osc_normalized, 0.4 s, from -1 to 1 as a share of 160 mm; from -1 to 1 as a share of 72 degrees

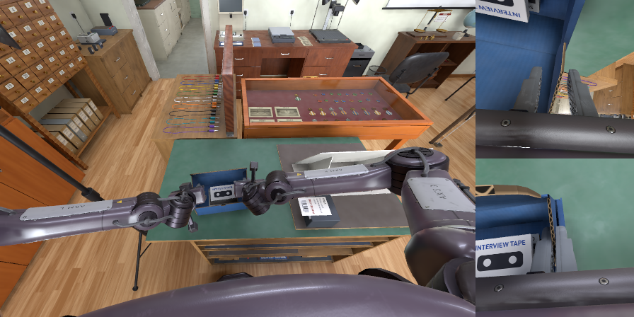R 494 -90 142, 73 0 -68, -2 -100 -2, 3. L 483 117 147, 73 -4 -68, -4 99 -11, 28. Base. Camera 131 -10 740, 63 -8 -78, -12 -99 0

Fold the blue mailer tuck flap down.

[-0.004, 0.006, 0.003, 0.000, 0.000, 0.000, 0.94, -0.168, 0.098, 0.188, -0.336, 0.074, 0.000, 0.27, 0.000, 0.000, 0.000]
